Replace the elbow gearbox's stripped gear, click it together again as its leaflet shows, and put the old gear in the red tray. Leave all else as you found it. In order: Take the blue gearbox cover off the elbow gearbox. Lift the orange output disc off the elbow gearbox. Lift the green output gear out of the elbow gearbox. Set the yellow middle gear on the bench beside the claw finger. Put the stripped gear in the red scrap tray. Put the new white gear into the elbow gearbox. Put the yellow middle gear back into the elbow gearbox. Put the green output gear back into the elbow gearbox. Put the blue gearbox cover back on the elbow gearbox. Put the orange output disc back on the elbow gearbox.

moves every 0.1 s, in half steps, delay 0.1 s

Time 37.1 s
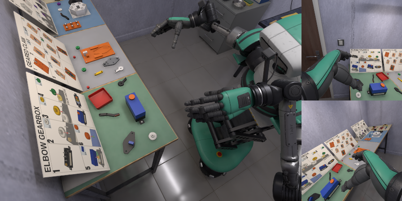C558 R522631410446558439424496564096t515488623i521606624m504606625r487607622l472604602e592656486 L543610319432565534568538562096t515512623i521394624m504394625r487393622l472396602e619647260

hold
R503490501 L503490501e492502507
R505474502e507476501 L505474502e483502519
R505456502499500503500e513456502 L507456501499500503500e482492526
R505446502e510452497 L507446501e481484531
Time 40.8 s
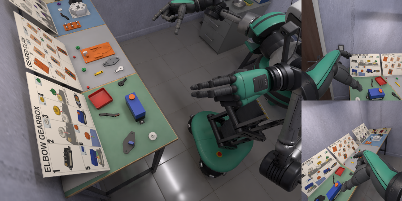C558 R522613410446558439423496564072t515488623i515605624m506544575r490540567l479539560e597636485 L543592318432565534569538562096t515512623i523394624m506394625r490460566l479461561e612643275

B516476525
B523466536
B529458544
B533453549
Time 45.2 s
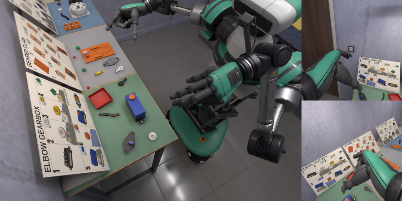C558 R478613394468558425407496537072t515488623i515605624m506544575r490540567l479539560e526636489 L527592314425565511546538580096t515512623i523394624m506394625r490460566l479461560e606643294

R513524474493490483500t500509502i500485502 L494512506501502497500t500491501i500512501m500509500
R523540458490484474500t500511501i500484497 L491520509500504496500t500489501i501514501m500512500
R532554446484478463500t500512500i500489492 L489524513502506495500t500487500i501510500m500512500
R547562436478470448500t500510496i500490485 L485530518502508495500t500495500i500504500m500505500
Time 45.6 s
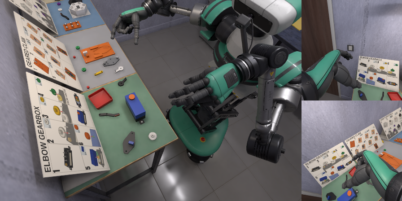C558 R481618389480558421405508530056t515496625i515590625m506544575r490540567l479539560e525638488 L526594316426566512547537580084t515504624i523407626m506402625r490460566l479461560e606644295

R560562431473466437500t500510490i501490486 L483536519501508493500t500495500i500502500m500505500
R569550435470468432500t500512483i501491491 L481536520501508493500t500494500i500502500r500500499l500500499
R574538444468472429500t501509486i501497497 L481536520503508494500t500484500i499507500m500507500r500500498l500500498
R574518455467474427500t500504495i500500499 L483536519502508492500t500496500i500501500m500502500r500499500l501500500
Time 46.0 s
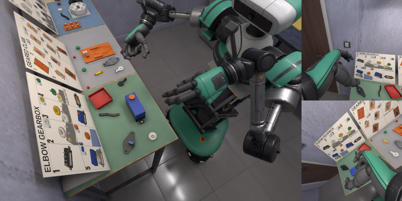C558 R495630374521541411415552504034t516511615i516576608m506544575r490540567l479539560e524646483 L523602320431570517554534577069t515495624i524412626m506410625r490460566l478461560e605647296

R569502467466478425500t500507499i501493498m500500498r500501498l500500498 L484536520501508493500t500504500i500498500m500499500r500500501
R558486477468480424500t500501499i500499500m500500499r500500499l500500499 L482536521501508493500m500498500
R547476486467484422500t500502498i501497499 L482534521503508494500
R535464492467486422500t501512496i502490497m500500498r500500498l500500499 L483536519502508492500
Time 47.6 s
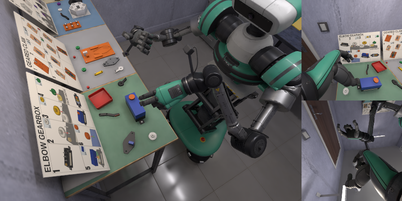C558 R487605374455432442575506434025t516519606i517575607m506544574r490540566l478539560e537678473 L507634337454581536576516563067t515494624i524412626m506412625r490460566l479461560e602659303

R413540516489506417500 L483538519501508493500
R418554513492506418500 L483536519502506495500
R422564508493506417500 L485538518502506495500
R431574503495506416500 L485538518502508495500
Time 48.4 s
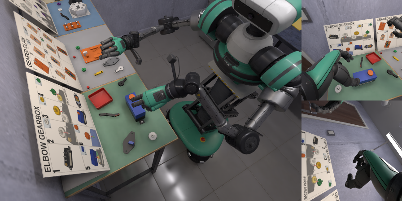C558 R454635377415520451521428433025t516519606i517575607m506544574r490540566l478539560e532662486 L500651345466585542584507554067t515494624i524412626m506412625r490460566l479461560e600664308

R502594487507502417500 L485538515502508495500
R519588485509500417500 L485538515502508495500
R533580482512498418500 L486538517502506495500
R549568478516498421500 L486538517
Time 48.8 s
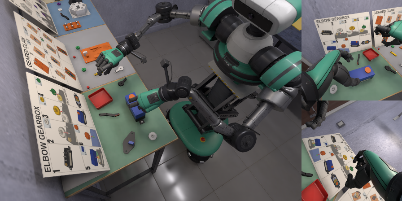C558 R455657373442568454476432431025t516519606i517575607m506544574r490540566l478539560e526644488 L497660349473585544587502549067t515494624i524412626m506412625r490460566l479461560e598666311

R565556473519496421500 L486538517501502497500
R579544470520492425500 L488534516
R585528472522490431500 L489532513
R577512478522492445500e484484459 L491528512e499506503
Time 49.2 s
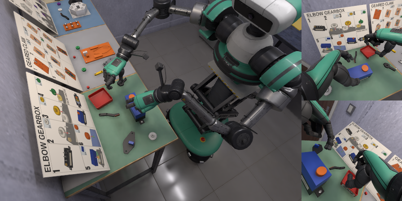C558 R469671369491593464447465422025t516519606i517575607m506544574r490540566l478539560e522635481 L494668352476586545588500547067t515494624i524412626m506412625r490460566l479461560e598669314

R567500484522492456500 L492522511
R549496489515494469500 L494514506
R531496494510496481500 L497510504
R517498498506498490500 L499504503
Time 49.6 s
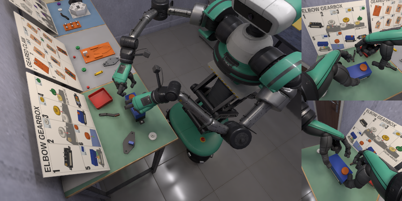C558 R485673366524595479445495416025t516519606i517575607m506544574r490540566l478539560e519633474 L492673354475586545588500547067t515494624i524412626m506412625r490460566l479461560e597670314

hold
hold
hold
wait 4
R499516494 L503514496504500503500
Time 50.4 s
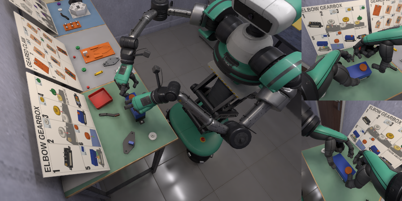C558 R487673365529594481446500416025t516519606i517575607m506544574r490540566l478539560e519632473 L492674355475586545588500548067t515494624i524412626m506412625r490460566l479461560e598670315

R500534488 L503530494507500505500
R501542486 L503536494506500503500
R500540488 L502532495505500502500
R500534496 L502528499
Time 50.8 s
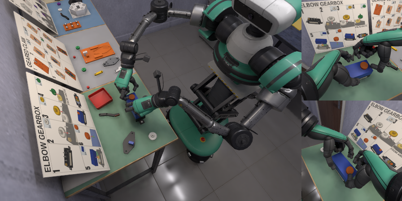C558 R487678363529594481446500416025t516519606i517575607m506544574r490540566l478539560e518635471 L492679354474583548588500547067t515494624i524412626m506412625r490460566l479461560e601674314

R500524500 L501522502
R501514502 L501512502
hold
hold
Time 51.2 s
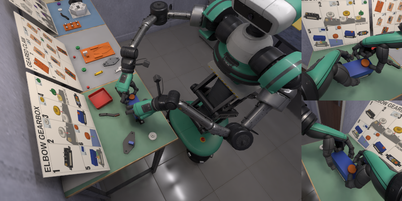C558 R487684363529594481446500416025t516519606i517575607m506544574r490540566l478539560e518637470 L492683354473583550588500547067t515494624i524412626m506412625r490460566l479461560e603676315

hold
R500500500
R500502500
R500506500
R500500500 L500500500500500500500
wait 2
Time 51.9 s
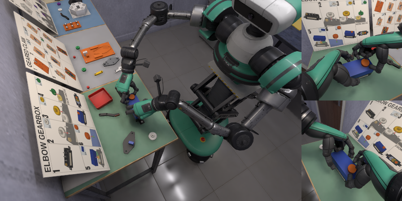C558 R487684363529594481446500416025t516519606i517575607m506544574r490540566l478539560e518637470 L492683354473583549588500547067t515494624i524412626m506412625r490460566l479461560e603675315

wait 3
R503500501i500499500 L500502500t500499500m500501500
R504500503t500504500i500496501 L499504498t500495500i500504500m500505500
R504500503500498500500t501504500i500496501
Ri500495500 Lt500495500i500504500m500505500
R500502500i500495500 Lt500496500i500504500m500505500
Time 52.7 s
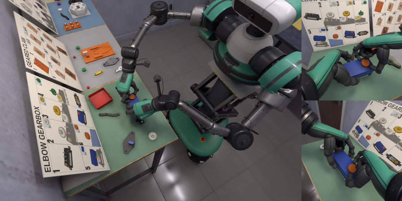C558 R488684363529594481446500416021t516522606i517571608m506544574r490540566l478539560e519637471 L492683354473583549588501547060t515491624i524415626m506416625r490460566l479461560e603676315

Rt500503500i501495500 Lt500496500i500504500m500505500
Ri501495500 Lt500496500i500505500m500505500
Rt500499500i501495500 Lt500496500i500505500m501500500
Rt500507497i501492496m500500499r500500498l501500499 Lt500501500i500505500
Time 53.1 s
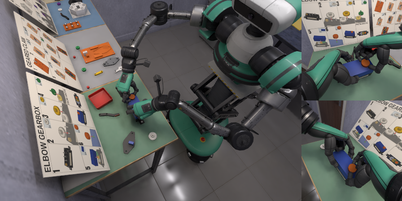C558 R488684363529594482447500415016t517524606i518566608m506544574r490540566l478539560e519637471 L492683354473583549588501547052t515486624i524420626m506420626r490460566l479461560e603675315

Rt501517494i503484491m500500497r500500497l501500497 L502504499t501485498i499508499m500509498r500499499l500500499
Rt503525489i505479486m500500497r500500497 Lt502467492i499516497m499517495r500500497l500500497
Ri504479487m500500497r500500497l501500497 Lt504454483i498523494m499523492
Rt503525488i505478488m500500497r500500497l501500497 Lt504455484r500500497l501500497
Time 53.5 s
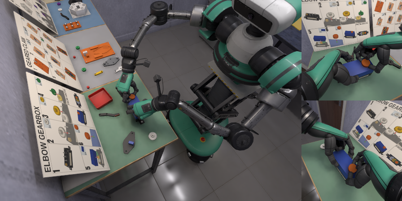C558 R488685363529594482447500415013t517526606i518564606m506544571r490540564l479539558e519637471 L492683354473583549588501547048t515484624i524422626m507422625r490460565l479461559e603676315

Rm500500497r500500497 Lt504454483i498525494m499524492r500500497l501499497
Rm500500497r500500497l500500498
Rm500500497r500500497l500500498 Lr500500497l500500498
Ll500500498
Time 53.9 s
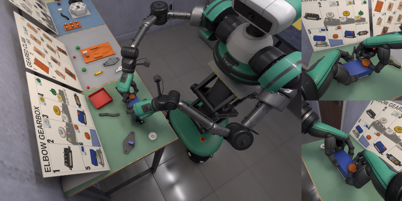C558 R488684364529594482447500415013t518526607i518564607m506544568r491540560l479539554e519637471 L492683354473583549588501547046t516483624i524422625m507422625r490460561l479460555e603676315

R501498497i505477487m500500497r500501498l500501498 L500508500r500499497l500500498
R501496497 L500512500
R501494497 L502514499r500499498l500499498
R499490498m500501498r499501499l500501499 L500518500
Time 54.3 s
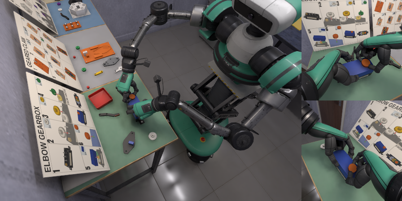C558 R488684364529594482447500415012t518527607i518565607m506544564r491540557l479540552e519637471 L492684354473583549588501547046t516483624i524422625m507422625r490459559l479460553e603676315

R499486498
R499484498 Lr500499498l500499499
R498490501t502524486i505477486r500502499l500501499
R497490499 L500516500
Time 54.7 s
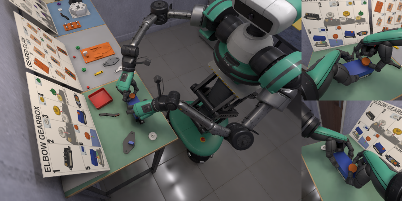C558 R488682363529594481447500415013t518527607i518565608m506545562r490541557l478541551e519636471 L492684353473583549588501547046t516483624i524422625m507422625r490459557l478459551e603676315

R497486499 L500512500
R499486498 L500506500
R499490498
hold
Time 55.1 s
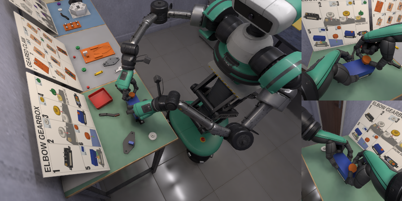C558 R488679363529594481447500416013t518527607i518565608m506545562r490543556l478542550e518636471 L492684354473583549588501547046t516483624i524422625m507422625r490458556l478458551e603676315

hold
hold
R488498520
R476496543 L500506500
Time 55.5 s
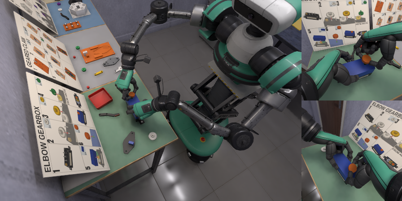C558 R488679363529594482447500415013t518527607i518565608m506545562r490543556l478542550e518635471 L492684353473583549588501547046t516484625i524422625m507422625r490458556l478458551e603676315

R467498564499500498500 L500504500
R461506574 L500502500
R462526569e514504538 L500498500
R471550555 L500496500
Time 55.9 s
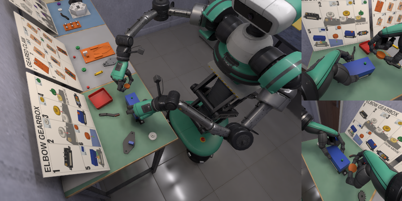C558 R480679377529594481447499416013t518527607i518565608m506545562r490543556l478542550e521636479 L492683354473583549588500547046t516484625i524422625m507422625r490458556l478458551e603676315

R482570533 L500494500
R492582514 L502492499
R497576504 L502490499
R502558499 L502488499
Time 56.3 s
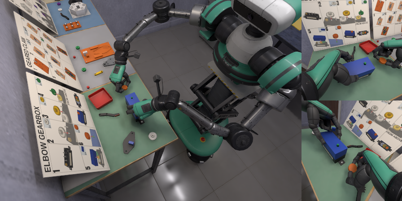C558 R476695383530594481447500415013t518527607i518565608m506545562r490543556l478542550e522641482 L492683354474583549588500547046t515484625i524422625m506422625r490458556l478458551e603676315

R502536499 L502486499
R503520501 L502482499
R503508501 L502480499
L503494501t504457484i497523494m499522493r500499499
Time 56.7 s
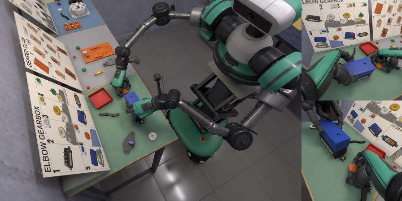C558 R477702383529594481447500415013t518527607i518565608m506545562r490543556l478542550e523644481 L492680353473583549588501547046t515484625i524422625m506422625r490458556l478458551e602675315

L500490500t503464489i498519496m500518495
L500484500t503466490i498518497m500517496
L500476500
L500470500
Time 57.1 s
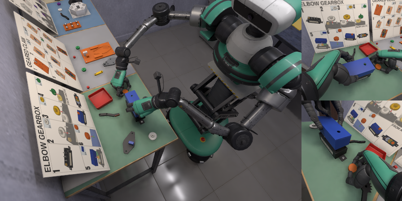C558 R477702383529594481447500415013t518527607i518565608m506545562r490543556l478542550e523644481 L492678354473583549588500547047t515484624i524422625m507422625r490457555l478458551e601674314

L502466499t504464489i498519496m499519495
L502468499t504460487i498522495m499521494
L500480500t505456484i498524494m499523492
L500492500t505454483i497525494m499524492
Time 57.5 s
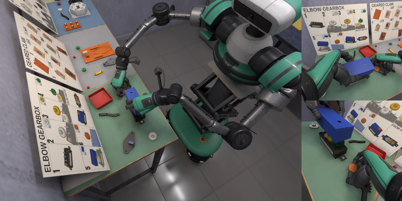C558 R477702383529594481446500416013t518527607i518565608m506545562r490543556l478542550e523644481 L492671353473583549588500547047t515483624i524422626m507422625r490457555l478458551e599672314

Lt505454482
hold
Rt501519490i504482491 L500498496
Rt500507497i501493498 L494496476
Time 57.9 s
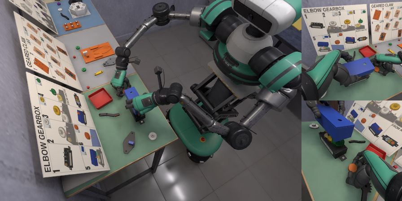C558 R477702383529594481446500416013t518527607i518565608m506545562r490543556l478542550e523644481 L492671353473583549588500547046t515483624i523422625m507422625r490457555l478458551e599671314

R500498500t500499500i496500500 L486496449
R500496500t502498500i492501499 L480496422t504461487i499522495m499521494
R500494500t501497500i498500499 L477498408t504467490i499518496m499518495
R502488499t500497500i499501499 L474496403
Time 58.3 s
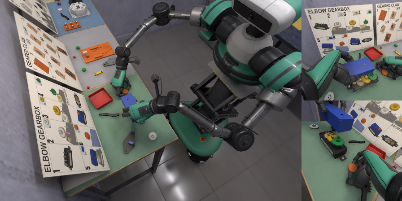C558 R476702383529594481446500416015t517526607i517567609m506545562r490543556l478542550e523644481 L489670341473583549588500547047t515483624i524422625m507422625r490457555l478458551e599669312

R502478499t499494500i499505499m500499502r500499501l500499501 L476500402t504462488i498521496m499520494
R502460499t497489501i498512499m500499506r500499502l501497503 L476500402t504458485i498523495m499521493
R504444495t498492500i499509500r500498506l500499504e497474504 L476506402t504454482i498525494m499523492
R512438480t499497500m500500506r500499504l500499503 L475516404
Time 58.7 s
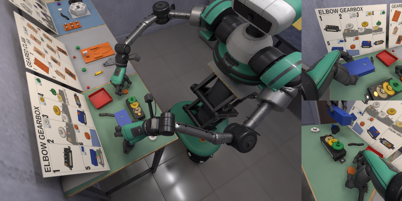C558 R477696383529594481446500416028t516517608i516576608m506544566r490542558l478540552e523643481 L483671319474583550588500547047t516484624i523422625m506422625r490457555l478458551e598664309

R520442462t501500499m500500506l500499505 L477528412
R532462442501500502500m500500505r500498503l501499504 L483540436
R537482430r500498503l501500504 L490544460
R536498432501500502500m500500502r500499503 L496530484
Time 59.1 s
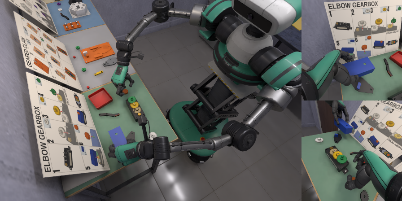C558 R482686373528594482446500416030t516516607i516578608m506544573r490540563l479539558e521638478 L479677303474583550588500547046t515483624i523422625m506422625r490457555l478458551e594659309

R529504445m500500501 L500510496
R518512470r500501501 Lt504457484i498523494m500522493
R506518490r500501501e498500492 Lt503465489i498519496m500518495
R500514500r500501501 Lt502467490i498518496m500517495
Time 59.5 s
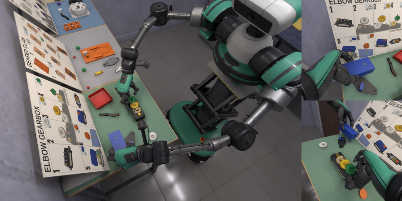C558 R487687364528594482446500416030t516516607i516578608m506544574r490540565l479539559e519639471 L479680302473583549588500547046t515484624i523422625m506422625r490457555l478458551e594659310

hold
Lt503462488i498520496m500519495
Lt504457485i498522495m499521493
Rt500503500i500498500 Lt505454482i498525494m499523492
Rt500505500i500496500
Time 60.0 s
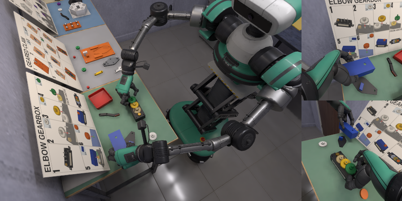C558 R487689364528594482446500416030t516516607i516578608m506544574r490540566l479539559e519639471 L479680302473583549588500547047t515484624i523422625m507422625r490457555l478458551e594659310

Ri500495500
Rt501505500i501495500
Ri501495500
Ri500495500
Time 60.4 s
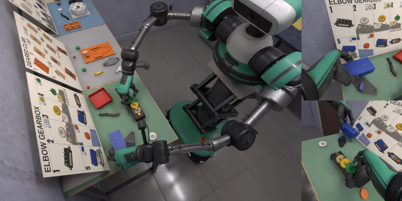C558 R487689364528594482446500416023t516521607i516573608m506544574r490540566l479539559e519639471 L479680302473583549588500547046t515484624i523422625m506422625r490457555l478458551e594659310

Rt500501499i501495500
Rt499500499i500497499m500500499
Rt500502499i501497498m500500497r500500498l500500498
Rt500506498i501494497r500500497
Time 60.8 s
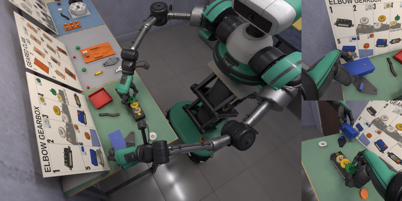C558 R487689364528594482446500416020t517521607i517570608m506544574r490540566l479539559e519638471 L479680302473583549588500547046t515484624i523422625m506422625r490457555l478458551e594659310

Ri501493498m500500497l500500497
Rt500507498i501492498m500500497r500500497
Rt500504498i501494498m500500497r500500497l501501498
Rt500504499m500500497l501501498
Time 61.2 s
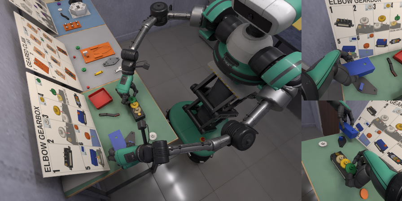C558 R487689364528594482446500416020t517522607i517570608m506544570r490540562l479539556e519638471 L479680302473583549588500547046t515484624i523422625m506422625r490457555l478458551e594659310

R500494500m500500497r500500497l501501498
R500486500m500500497l500500498
R500478500
R502476504500502500500m500501498r499501499l500501498
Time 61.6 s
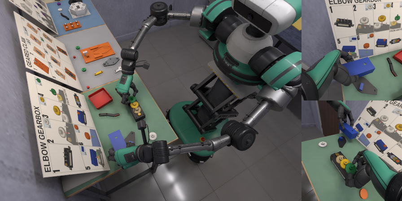C558 R487687364528594482446500416020t517522607i517570608m506544566r491540559l479540554e519638471 L479680302473583549588500547046t515484624i523422625m506422625r490457555l478458551e594659310

R505482518500508500500
R508490532500516500500
R511494549500524500500r500501499
R514498559500528500500t500505498m500500499l500500499
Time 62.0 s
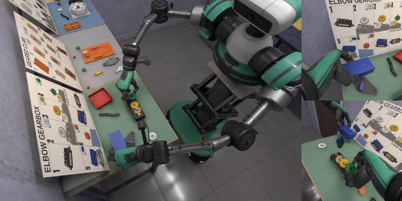C558 R487684367527594480441500419020t517522607i517570608m506545564r490541558l479541552e520636476 L479680302473583549588500547046t515484624i523422625m506422625r490457555l478458551e594659310

R514508563500530500500t500506498i501493498r500501499
R515522560502530499500t500507497i501492497r500501499
R513546548502522499500t501508497i502491496
R507566530500514500500t501507498i502492497m500500499r500501499
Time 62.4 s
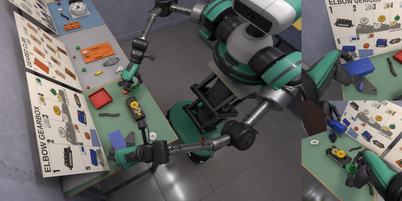C558 R490686380522594475425500434020t517522607i517570608m506545563r490542557l478541551e525635489 L479680302473583549588500547046t515484624i523422625m506422625r490457555l478458551e594659310

R503568514t500506498i501492497
R500556504t500504498i500494498e499512494
R500536500e497504495
R500520500m500500501
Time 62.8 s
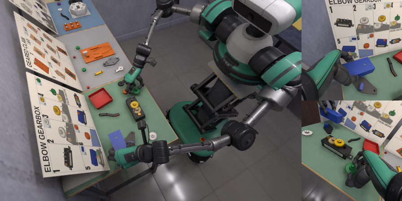C558 R491699384520594474421500439020t517522607i517570608m506545562r490543556l478541551e527639492 L479680302473583549588500547046t515484624i523422625m506422625r490457555l478458551e594659310

hold
R501502502
hold
Rt500505498
